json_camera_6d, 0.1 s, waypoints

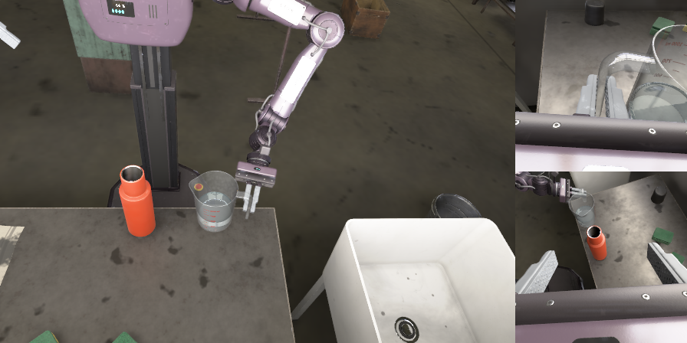R -447 -188 593, 62 57 54, -15 76 -64, 110. L -23 99 977, -18 93 -31, -98 -21 -4, 10. Camera 944, 15 -63 -76
{"right": {"position": [-0.447, -0.188, 0.593], "rotation": [0.774, -0.314, -0.550, -0.145, 0.757, -0.637], "gripper": 0.110}, "left": {"position": [-0.023, 0.099, 0.977], "rotation": [0.103, -0.294, -0.950, -0.978, -0.206, -0.042], "gripper": 0.010}}

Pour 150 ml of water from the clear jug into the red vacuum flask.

{"right": {"position": [-0.447, -0.189, 0.594], "rotation": [0.774, -0.315, -0.550, -0.145, 0.757, -0.637], "gripper": 0.110}, "left": {"position": [-0.024, 0.098, 0.976], "rotation": [0.121, -0.294, -0.948, -0.974, -0.220, -0.056], "gripper": 0.000}}
